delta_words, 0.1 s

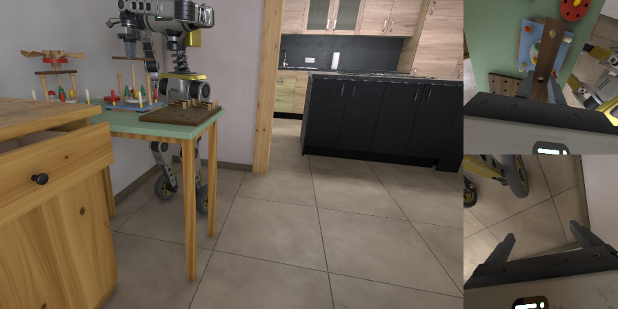R -505 562 1857, 7 100 4, -91 5 41, 110. L -467 13 1257, -1 100 -1, 22 1 98, 29. Base. Camera 1032, 1 36 93, 100 -4 0

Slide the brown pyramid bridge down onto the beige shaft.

R right 0 L left 4 down 13 away 7 tipaway 0 close 29
